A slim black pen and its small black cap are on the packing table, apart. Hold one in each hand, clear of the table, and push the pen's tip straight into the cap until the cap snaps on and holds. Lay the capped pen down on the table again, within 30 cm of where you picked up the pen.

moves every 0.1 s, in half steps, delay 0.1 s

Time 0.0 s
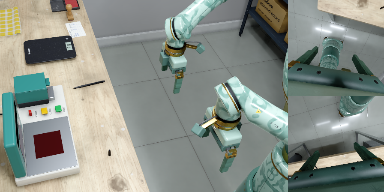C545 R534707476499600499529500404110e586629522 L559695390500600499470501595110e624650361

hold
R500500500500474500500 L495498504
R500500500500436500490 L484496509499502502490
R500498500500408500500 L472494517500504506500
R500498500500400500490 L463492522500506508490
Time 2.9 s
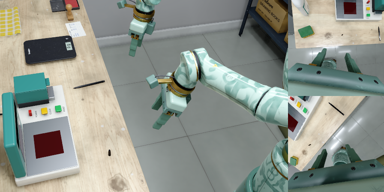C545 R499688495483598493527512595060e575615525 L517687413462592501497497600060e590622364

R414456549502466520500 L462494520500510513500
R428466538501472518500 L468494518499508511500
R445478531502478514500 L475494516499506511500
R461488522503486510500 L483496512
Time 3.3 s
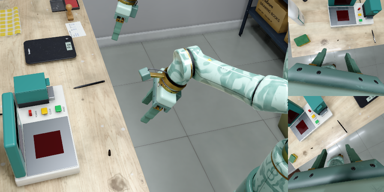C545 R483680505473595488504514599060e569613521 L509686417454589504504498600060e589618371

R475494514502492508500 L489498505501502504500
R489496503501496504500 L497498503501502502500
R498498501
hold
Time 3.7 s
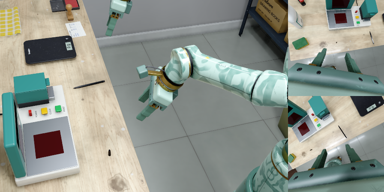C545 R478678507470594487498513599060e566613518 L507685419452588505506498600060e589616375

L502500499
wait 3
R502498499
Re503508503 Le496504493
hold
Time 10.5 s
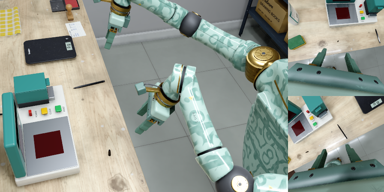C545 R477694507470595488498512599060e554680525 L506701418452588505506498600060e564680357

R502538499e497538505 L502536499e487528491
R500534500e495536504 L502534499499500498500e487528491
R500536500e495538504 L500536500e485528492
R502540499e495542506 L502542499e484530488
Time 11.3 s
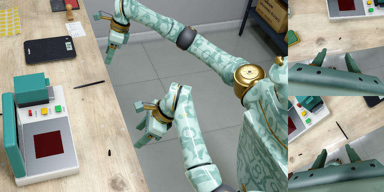C545 R477711507470595488498512599060e553698528 L507718418453588505505498600060e558692353

R502540499e497542505 L502540499e484522488
R502538499e497540505 L502538499e486518488
R502534501e497538505 L502536501e486510488
R504526501e495538504 L504528501e488504489
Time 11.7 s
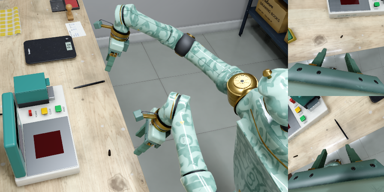C545 R478720507470595488498512599060e553707529 L507726418453588505505497600060e555697350

R504514501e496528501 L504516501499500502500e493494492
Le500484494
L504496499
hold
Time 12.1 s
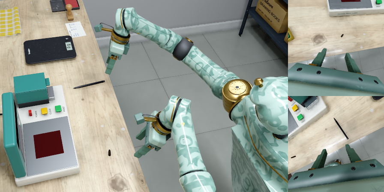C545 R478722507470594488498512599060e552712530 L507729419451587504505498600060e553696349

R500502500500500500500
hold
R496502501501498502500 L496502501
R478506504502492501500 L485506507501502502500
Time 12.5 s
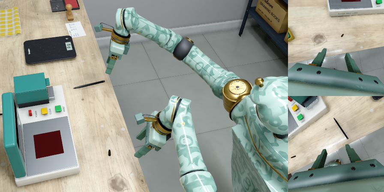C545 R478722507469594488498512599060e552712530 L507729418452587504506498600060e554695348

R459512508503484503500 L470512511499504504500
R445516510506476507500 L455518516500506506500
R443516513509472508500 L449520517501508510500
R443514513509470508500 L445518519500508513500
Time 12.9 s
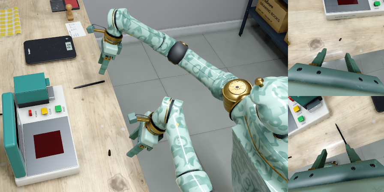C545 R469725509468594486485509598060e546714526 L500732421449586506509498600060e553699351

R445512512509472508500 L447518518500508513500
R449512511509476508500 L455516516500506508500
R457510509506480507500 L466512510500504506500
R469508507504486505500 L477508507
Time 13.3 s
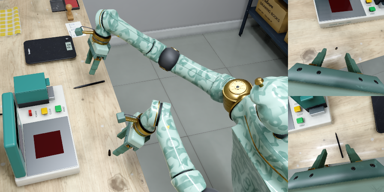C545 R458728512467593485466503594060e538716518 L489736424444582508513500599060e553704356

R479504506504492505500 L485504507501502504500
R489502503
hold
hold
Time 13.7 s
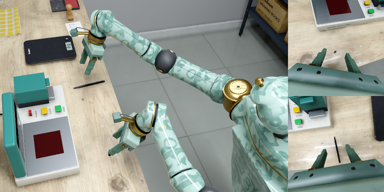C545 R454729513465593485461500592060e534716513 L486737425442581509515500599060e553706359

hold
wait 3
R504498499
L502498499
hold
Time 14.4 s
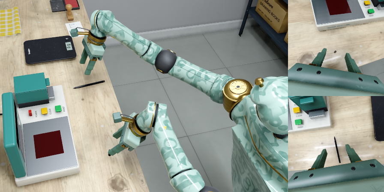C545 R454729513465593485461500592060e534716514 L486737425442581509515500599060e553706358

hold
R494520495 L494510502
R486544489500500500490 L487524504498500501490
R483570486 L481540506
R486580488501500498484 L481544506501500502485
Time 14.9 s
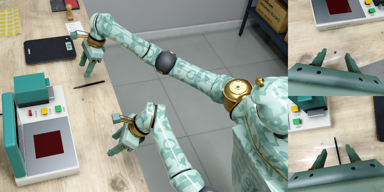C545 R453733511465593485461500592052e534719513 L485739425442581508515500599050e553707360

R491570492 L488538502
R496550495500500500492 L496528501501500502492
R499534498 L500520500
R502522499501500502496 L501514502500500500496
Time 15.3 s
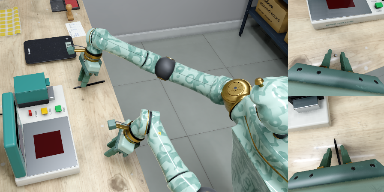C545 R450747510466593486461500592028e535725513 L482747426442581508515500599027e553712361

R502512499 L500508500
R502504499500500500500
hold
R500502500
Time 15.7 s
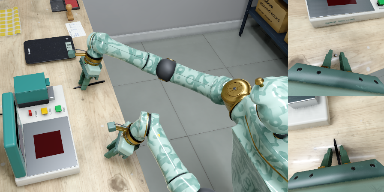C545 R450751509466593486461500592024e536727514 L482749426442581508515500599023e553713361

hold
R500502500500500500493 L502500499500500500493
hold
hold
hold
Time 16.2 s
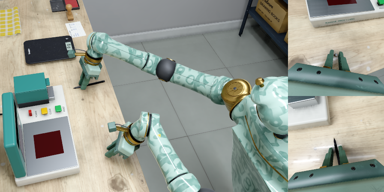C545 R450751509466593485461500592018e536727514 L482749426442581508515500599016e553713361

R501502502500500500482 L500498500500500500483
hold
hold
hold
R500502500
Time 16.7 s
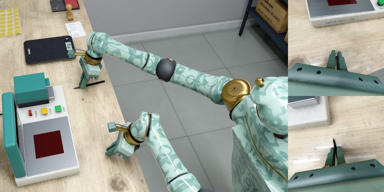C545 R450751509466593485461500592008e536727514 L482749426442581508515500599007e553713361

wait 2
R504482493500498500500 L499478496504500499500
R509464483499494498500 L495456491510498497500
R516454464498486494500 L493450483520496492500
R524458447496476493500 L490460480532494488500
R526468434493472492500 L487472477538494487500
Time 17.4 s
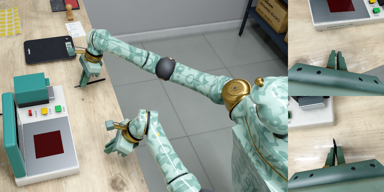C545 R452745506468593483457501590008e535725513 L481743424444582514513493599007e553710359

R528476433493470492500 L487478477538494487500
R529482431491470492500 L487480479538494487500
R529484431491470492500 L487482479538494487500
R529488429489470493500 L487486479538494487500
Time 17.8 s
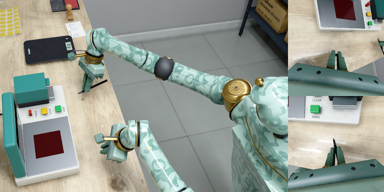C545 R457740492477594474439508579008e533723511 L478738420451581533507465594007e552713350

R528490427489470493500 L487488479538496487500
R529492424489470493500 L487488479538494487500
R529492422488472495500 L487490479538494487500
R529494422488472495500 L488490481538494487500
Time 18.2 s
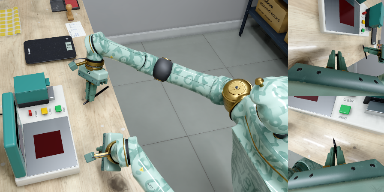C545 R463738477489593464424516564008e531723509 L475735415457573553498441581007e552718343

R529496422486472496500 L487492483536494487500
R528496420486472496500 L487492485536494487500
R527496417487472498500 L487492485538494487500
R527496415485472498500 L489494484538494487500
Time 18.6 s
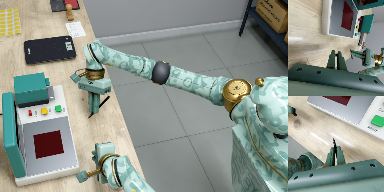C545 R469737461500589455414523545008e529724505 L473734412461561569489423562007e553724340

R526496413485472498500 L490496488538494487500
R524496411485474498500 L490496495538494487500
R519494411485476500500 L489496499536494487500
R512494423489484499500 L494500508530496489500
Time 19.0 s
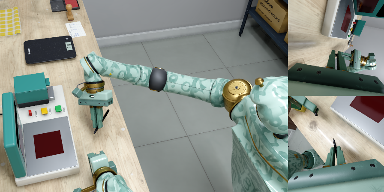C545 R474737443511584447407527525008e525727497 L470733409463544582478410538007e555730339

R505494440 L499502517523496493500
R501494460 L503502522511498497500
R499496475 L504502522
L505500515
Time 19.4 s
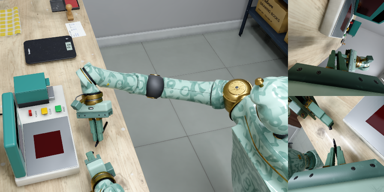C545 R475736429515582444406529517008e522728489 L469734412463532587472407522007e556734341

R501498496
R502498499
hold
hold
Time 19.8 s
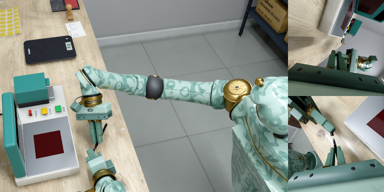C545 R475736428515582444406529517008e522728488 L470734414463532587472407523007e556734342

hold
R500494500
R500490500 L502500501
hold
R502494499
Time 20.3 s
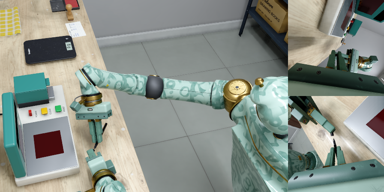C545 R475735428515582444406529517008e522727488 L470734414463532587472407523007e556734342

R501496496 L501498504
R500496494 L502498508
R500498492 L503500510
R500498492 L505500509
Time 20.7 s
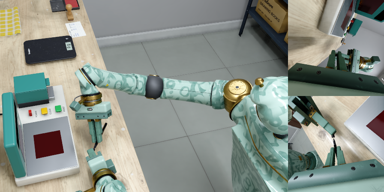C545 R475734427515582444406529517008e521726487 L470734415463532587472407523007e556734342

R499498490 L505500511
R499496490 L505500511
R499496490 L503500511
R499496490 L503500511
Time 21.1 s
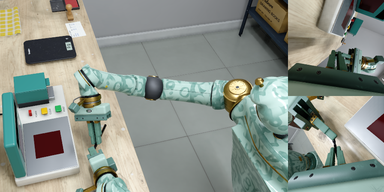C545 R474734425515582444406529517008e521726486 L470734417463532587472407523007e556735343

R499496490 L505500511
R500496487 L507500515
R500496487 L507500517
R501496489496500501500
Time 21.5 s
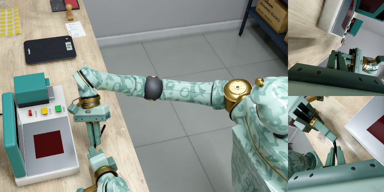C545 R474734424515582445406529517008e520725485 L470735417462533586472407523007e556735343

hold
hold
R503498495 L507500510
R504498501 L506498505
R503500503 L502498501
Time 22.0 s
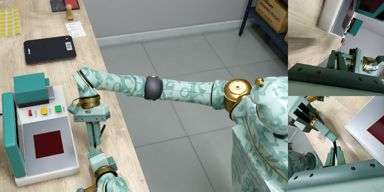C545 R474734424515582445406529517008e520725485 L470734417462532587472407522007e556735343

R502498506 L502498499
hold
hold
hold
L501498496500500500523
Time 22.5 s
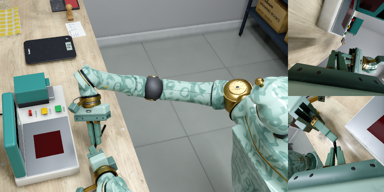C545 R474734425515581444406529517008e521726485 L470734417463532587472407523007e556735344

hold
hold
hold
R503500510 L504492486e503498482
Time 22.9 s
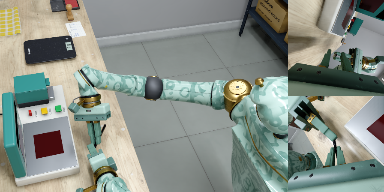C545 R474734425515582444406529517008e521726486 L470734417463532587472407523030e556735343

R507502529501500502500 L511478461e504498459
R504504555506500507500 L518460440
R497508580512500513500 L524446434
R491512595518502520500 L529436437
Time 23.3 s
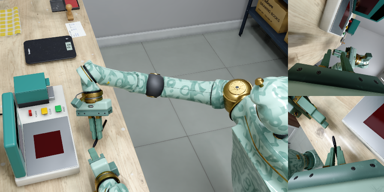C545 R474734433512583446405525518008e522727490 L473729408463532587472407522030e556735336

R485514596521502523500 L532432440
R481524591522502525500 L531434445
R479540584521502523500 L527442450
R482550566515502516500e520540517 L522456462
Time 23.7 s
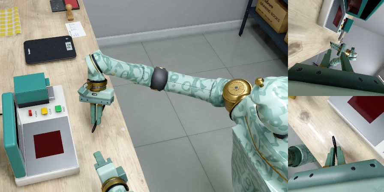C545 R471739452496591459403506522008e527728500 L479716396462532587472407522030e558731324

R489550541509500508500 L515468473
R495542518 L509480483
R498530507
R501518502
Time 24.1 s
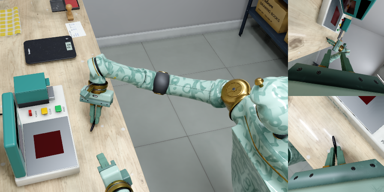C545 R468749460492593464402500522008e531735503 L481710391463532587472407522030e560728319

R502510499
hold
R502500499
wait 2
R502500499500500500527
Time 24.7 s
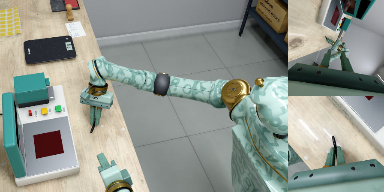C545 R468751460491593464402499522008e531737503 L481710391463532587472407522030e560728319

hold
hold
hold
R502488506
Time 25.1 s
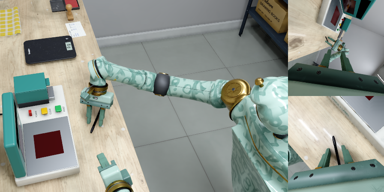C545 R468751460491593464402499522035e531737503 L481710391463532587472407522030e560728319

R504466513
R507440523
R509420529
R507420531
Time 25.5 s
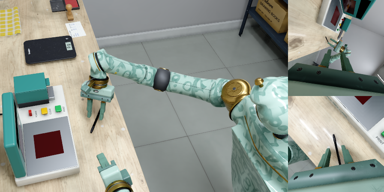C545 R469743463491593464402499522035e531732505 L481710391463532587472407522030e560728319

R506438525
R505462515
R504482507
R502494501
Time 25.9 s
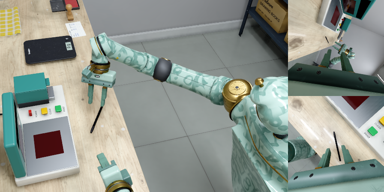C545 R470731468491593464402500522035e531722508 L481710391463532587472407522030e560728319

hold
hold
hold
hold
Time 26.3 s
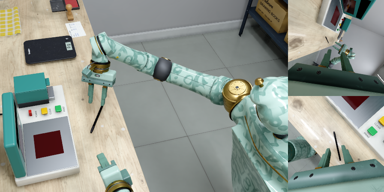C545 R470731468491593464402500522035e531722508 L481710391463532587472407522030e560728319

hold
hold
hold
hold
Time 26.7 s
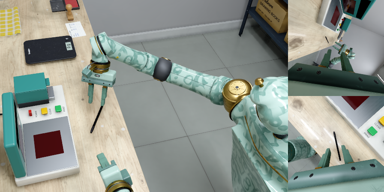C545 R470731468491593464402500522035e531722508 L481710391463532587472407522030e560728319

done
